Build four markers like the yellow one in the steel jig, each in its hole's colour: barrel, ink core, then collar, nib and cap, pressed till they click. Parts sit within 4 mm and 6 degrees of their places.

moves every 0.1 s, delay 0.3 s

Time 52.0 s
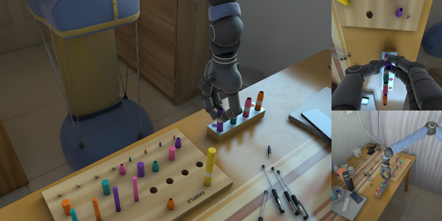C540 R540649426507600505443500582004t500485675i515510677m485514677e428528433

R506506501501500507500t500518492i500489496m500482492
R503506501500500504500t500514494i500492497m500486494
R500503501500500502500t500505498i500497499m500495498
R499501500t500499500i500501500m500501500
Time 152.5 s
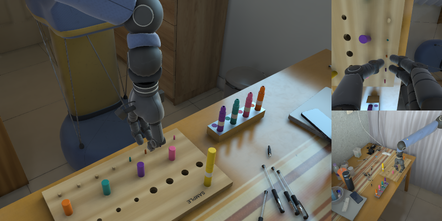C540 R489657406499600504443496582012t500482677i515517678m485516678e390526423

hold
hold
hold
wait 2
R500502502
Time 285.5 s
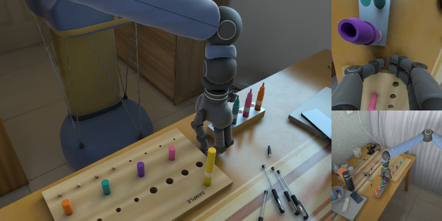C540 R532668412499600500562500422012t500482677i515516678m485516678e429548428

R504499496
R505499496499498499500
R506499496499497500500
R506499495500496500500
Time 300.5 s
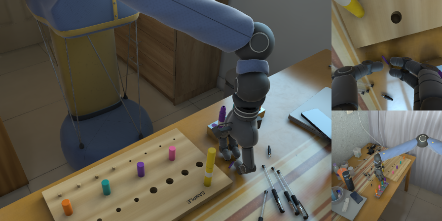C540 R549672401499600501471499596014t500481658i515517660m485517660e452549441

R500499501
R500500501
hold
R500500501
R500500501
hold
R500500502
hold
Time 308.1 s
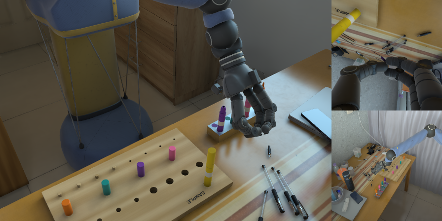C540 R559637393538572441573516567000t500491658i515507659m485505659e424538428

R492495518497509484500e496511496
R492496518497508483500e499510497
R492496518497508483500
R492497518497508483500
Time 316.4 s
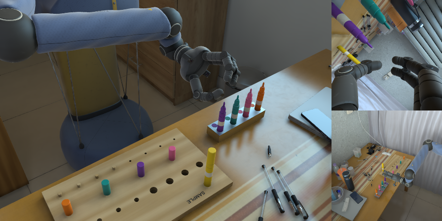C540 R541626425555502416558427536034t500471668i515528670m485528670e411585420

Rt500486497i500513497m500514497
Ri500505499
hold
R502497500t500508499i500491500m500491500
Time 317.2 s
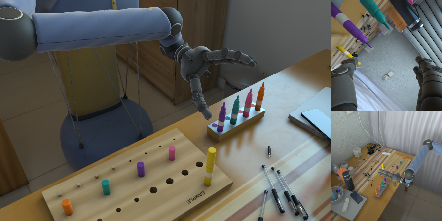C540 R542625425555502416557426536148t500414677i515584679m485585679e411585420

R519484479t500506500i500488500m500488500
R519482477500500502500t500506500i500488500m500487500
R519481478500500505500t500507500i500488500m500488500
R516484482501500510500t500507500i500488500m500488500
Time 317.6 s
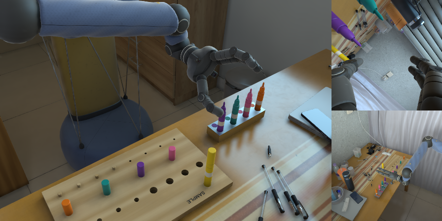C540 R547621418555501416557426536122t500426677i515570678m485570678e416573421

R511488488502500515500t500508500i500488500m500488500e514447517
R507491493502499518500t500509500i500488500m500488500
R506492495501498519500t500509500i500488500m500488500
R506493495501497519500t500510500i500488500m500488500
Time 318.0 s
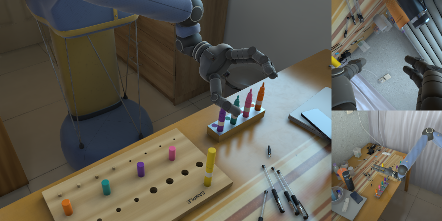C540 R554615409555506416564433537099t500434677i515555678m485555678e426546427

R507492495501497519500t500509500i500488500m500488500e502465514
R507492495501496519500t500510500i500488500m500488500e502470513
R507492495501496518500t500512500i500488500m500488500e498475510
R507492494501495518500t500512500i500488500m500488500e497479508
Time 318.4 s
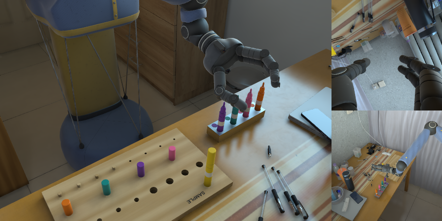C540 R557613406553521418579452539072t500446677i515541678m485540678e428528433

R507493494502494518500t500512500i500488500m500488500e497482507
R506494497502494518500t500513500i500489500m500489500
R505496501501493517500t500513500i500494500m500495500
R502499505501493517500t500513500i500496500m500496500
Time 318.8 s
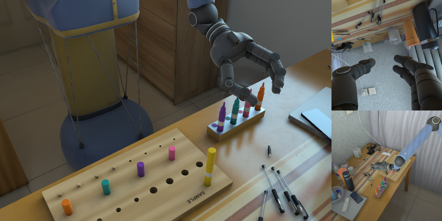C540 R560611403551536422586475544044t500460677i515526678m485526678e429516438

R499501507502493517500t500509500i500499500m500499500
R497502509502492517500t500508497i500492498m500492498e500489506
R495503509502491517500t500504500i500499500m500499500
R495502509502491516500t500507497i500495498m500495498
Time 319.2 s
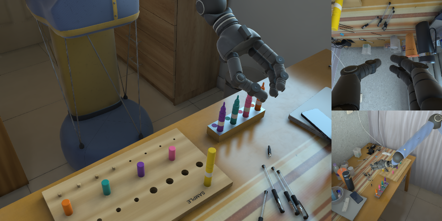C540 R561611403547550427585496553020t500476677i515518678m485518678e429510441

R496502509502490516500t500516494i500489496m500490496
R496502508502490516500t500500501i500502501m500502501
R495502508503490515500
R495502509503489515500e500495504
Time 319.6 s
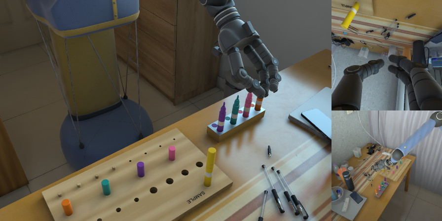C540 R559613407543563435576514564007t500484675i515513677m485513677e428505444

R495502509503488514500e502495505
R496502509503488514500
R496503508503488514500i500501500
R495503508504488514500
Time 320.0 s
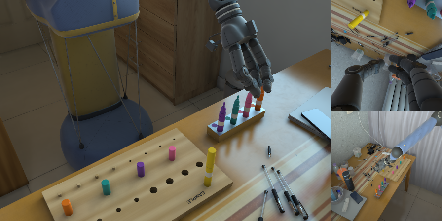C540 R557615410537574444560527576010t500483676i515515678m485515678e428501446

R495503508504487513500
R496502508504487512500
R496503508504487512500
R496503508505486512500e507499504
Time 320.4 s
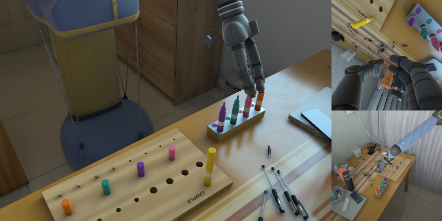C540 R554617413530583454538533586011t500482677i515516678m485516678e428499448

R495503508505486511500
R495503508505486510500
R495503508506486510500
R495503508506485510500
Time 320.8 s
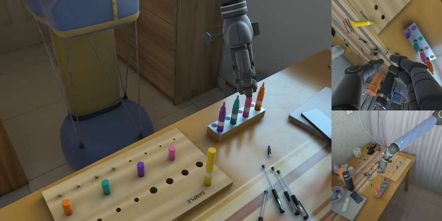C540 R552619416523591466514532594012t500482677i515516678m485516678e430498450

R496503508506485509500e508512496
R496504508506485509500e507515494
R495504507507485509500e510512498
R495503508507485508500
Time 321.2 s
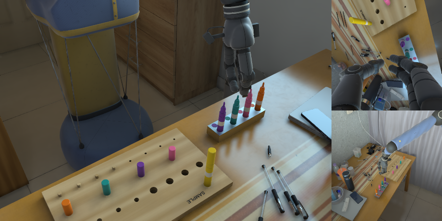C540 R549621420516596478489524596012t500482677i515516678m485516678e432497451

R495503509507485507500
R495503508507485506500
R496503507507486506500e511513498
R497503506506488505500e511516496
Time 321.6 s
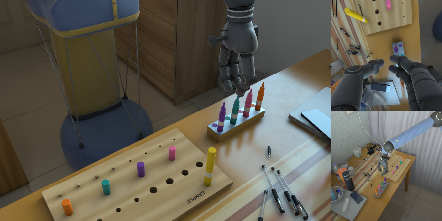C540 R547623423508599490465512593012t500482677i515517678m485516678e435501450

R497503505505491504500
R497501505503494502500
R497501507502496501500
R497501506
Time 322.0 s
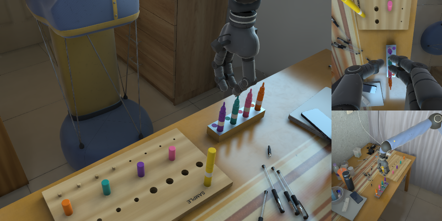C540 R545625425501600501447500585012t500482677i515516678m485516678e438504450

R497501504
R498501503
hold
hold
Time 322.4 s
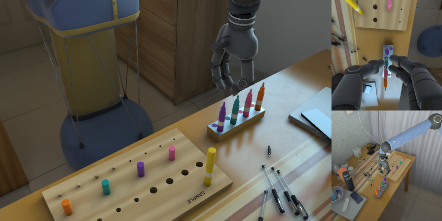C540 R544626427500600504443497582012t500482677i515517678m485516678e439505450

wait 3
R500502502
R500505502
R500509501
R501510501
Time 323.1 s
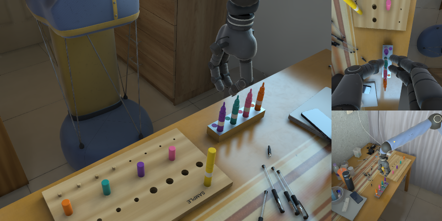C540 R544626428500600504443497582012t500482677i515516678m485516678e438505450

R501509501
R500507502
R500504502
R500502501
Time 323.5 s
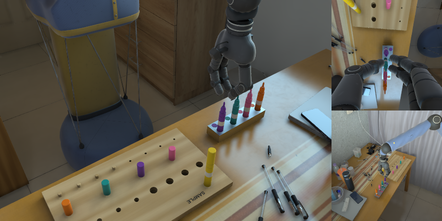C540 R543630428500600504443496582012t500482677i515516678m485516678e439507449

R500500501
hold
hold
hold
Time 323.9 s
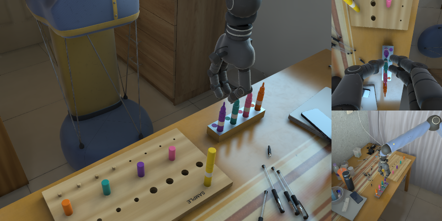C540 R544632428500600504443497582012t500482677i515516678m485516678e439508448

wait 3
R501501500501500506500e522512508
R502504499503500511500e539521515
R504508501504500510500e540522516
R503508501502500507500e530517513
R500506501501500504500e519512508
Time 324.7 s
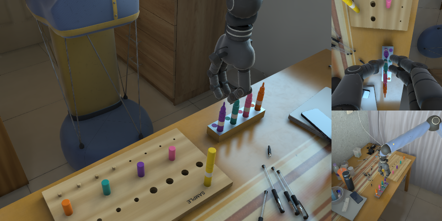C540 R543633427497600505443494582012t500482677i515516678m485516678e442510449

R499504501
hold
R500501502
hold
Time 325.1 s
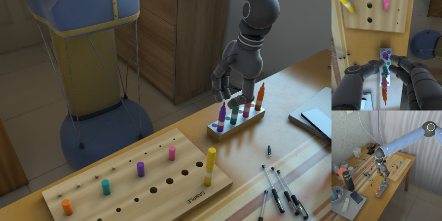C540 R544636427486599509444485581012t500482677i515517678m485516678e453516454

hold
hold
hold
Rt500505500i500495500m500495500
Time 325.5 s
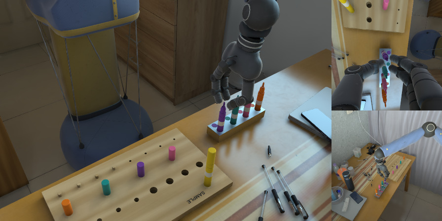C540 R544637427486599509444484581012t500482677i515517678m485516678e453516454

hold
Rt500505500i500494500m500495500
Rt500505500i500494500m500495500
R500499501t500505500i500495500m500495500
Rt500504499i500497499m500496499
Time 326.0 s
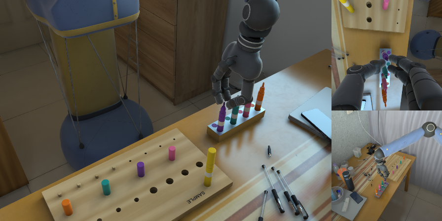C540 R544637427486599509444485581004t500486677i515513678m485512678e453516454

Rt500509496i500493497m500493497
Rt500514493i500488494m500490495
Rt500514493i500487494m500491495
R500501502i500486494m500491496
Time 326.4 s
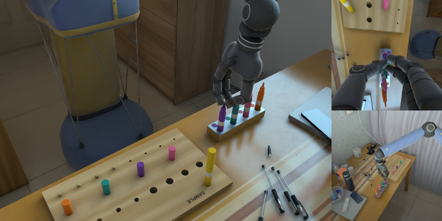C540 R544637427486599509444485581000t500491677i515509679m485507678e453516454

R500504502
R500506501
R500507501
R500507502
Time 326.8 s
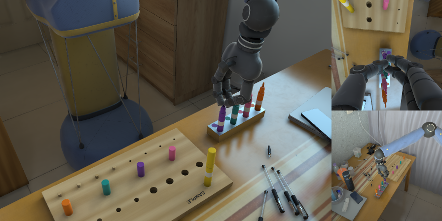C540 R544638427486599509444485581000t500493675i515508678m485504676e453516454

hold
hold
hold
R500507501
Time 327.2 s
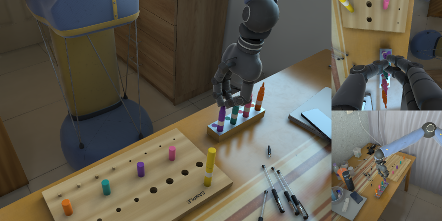C540 R544639427486599509444485581000t500494675i515508678m485504676e454517454

hold
R499508502
hold
hold
hold
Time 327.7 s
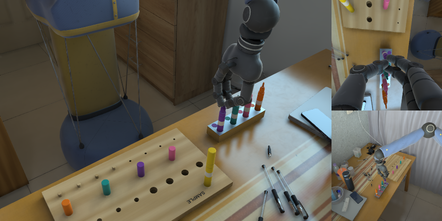C540 R544639427486599509444485581000t500494675i515508678m485504676e454518454

R500508502
R500509502
hold
R499510502
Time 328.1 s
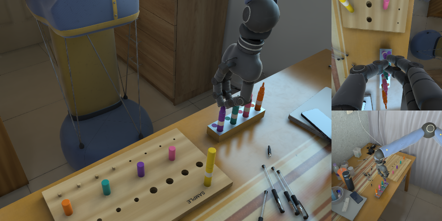C540 R544639427485599509444485581000t500494675i515508677m485504676e454518454

hold
hold
R500505502
R500501502t500510496i500490497m500494498
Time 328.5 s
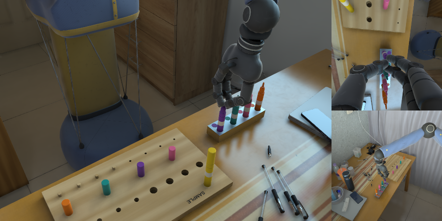C540 R544639427485599509444485582000t500494675i515508677m485504676e455518454

R499498502t500503499i500496499m500498499
R499496502t500499500i500500499m500501500
R499496502t500498500i500501499m500502500
R500496502t500497499i500503499m500503500
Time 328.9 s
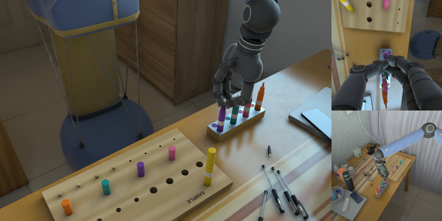C540 R544638427485599509444484581000t500493675i515509678m485504677e455517454

Rt500496500i500504500m500504500
Rt500493501i500506501m500508501
Rt500494501m500508501
Rt500495501m500506501
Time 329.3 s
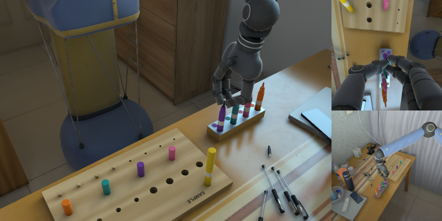C540 R544637427486599509444485581000t500490675i515511677m485507677e453516454

Rm500504501
hold
hold
Rt500499500
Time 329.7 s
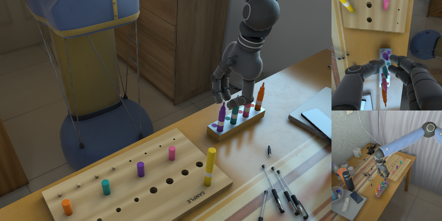C540 R544637427486599509444485581009t500483676i515516678m485515678e453516454

hold
hold
R499499502
hold
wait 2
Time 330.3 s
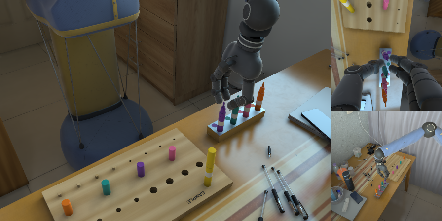C540 R544637427486599509444485581012t500482676i515516678m485516678e453516454

Rt500504500i500495500m500495500
hold
Rt500504500i500495500m500495500
Rt500504500i500495500m500495500
Rt500504500i500495500m500495500
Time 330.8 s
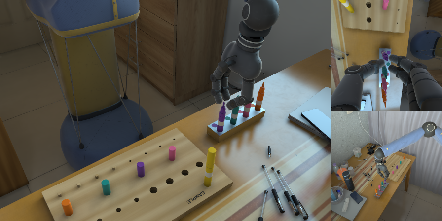C540 R544637427486599509444485581008t500484676i515514678m485514678e453516454

Rt500504500
Rt500503499i500497499m500497499
Rt500508496i500493497m500493497
Rt500512494i500490495m500491495
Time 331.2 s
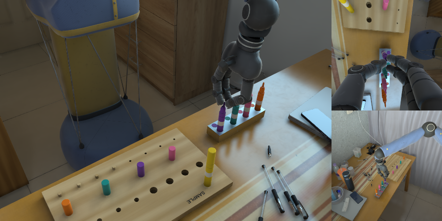C540 R544637427486599509444485581000t500489676i515508678m485508678e453516454

Ri500490495
Ri500489495m500493497
R500501501t500511495m500493497
R500504501
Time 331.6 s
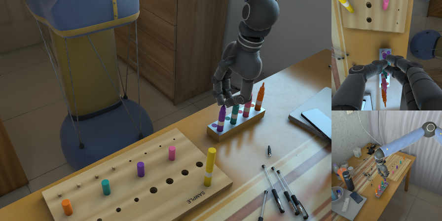C540 R544637427486599509444485581000t500492675i515507678m485504676e453516454

R500506502t500511495m500492497
R500506502t500507496i500498499m500493497
Rt500503499i500502501m500496499
Rt500501500i500503502m500498499
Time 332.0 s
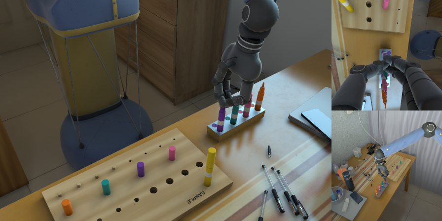C540 R544639427486599509444485581000t500494674i515499674m485504676e453517453

Rt500500501i500504502
Rt500501499
Rt500503499i500502501m500497499
R500498501i500501501m500496499
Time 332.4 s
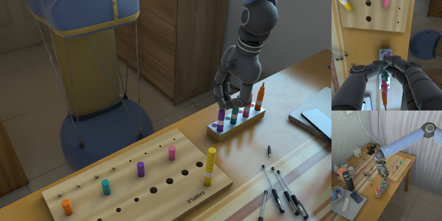C540 R544640428486599509444485581000t500494675i515500675m485505677e453518453

R500495501t500504498
R500492502t500503499i500502501m500497499
R500492502t500497500i500508502m500503500
R500494501t500490501i500514502m500509500
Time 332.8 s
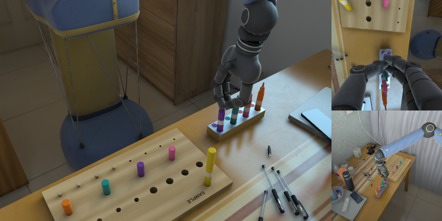C540 R544640427486599509444485581000t500494675i515500675m485505677e453518453

Rt500488502i500516503m500511501
Rt500490502
R500499502
hold
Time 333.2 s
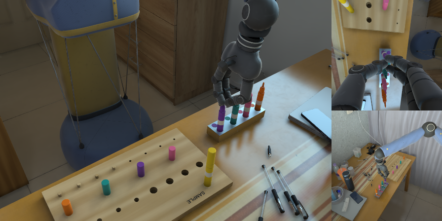C540 R544637427486599509444485581000t500489675i515508676m485510677e453516453

hold
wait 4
R500499504498500500500
R500498506496500499500
R500498506
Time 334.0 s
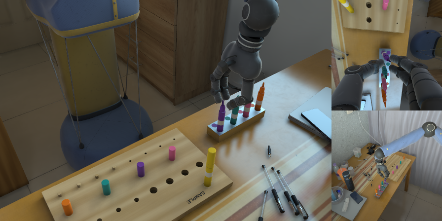C540 R544637427486599509444485581012t500482677i515516678m485516678e453516453

R500498504498500499500
hold
R500499502499500500500
R500499502
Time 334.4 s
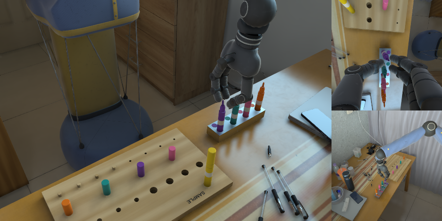C540 R544637429487599506444488582012t500482677i515516678m485516678e452515453

hold
hold
hold
Rt500506500i500495500m500495500
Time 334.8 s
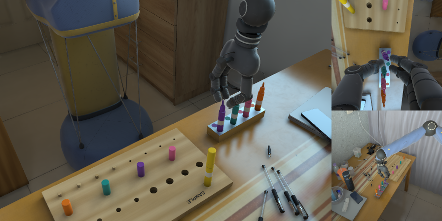C540 R544637429487599504444489582012t500482677i515516678m485516678e451515453

hold
Rt500506500i500494500m500494500
Rt500506500i500494500m500494500
Rt500502500i500498500m500498500
Rt500506498i500496498m500495498
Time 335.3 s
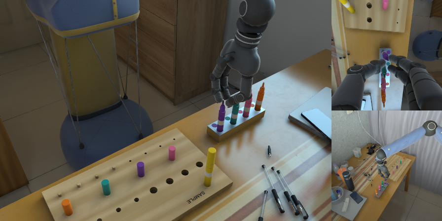C540 R544637429487599504444489582003t500487677i515513678m485513678e451515453

Rt500511494i500491496m500491496
Rt500517491i500486494m500487494
Rt500515492i500486494
Rt500515492m500490495
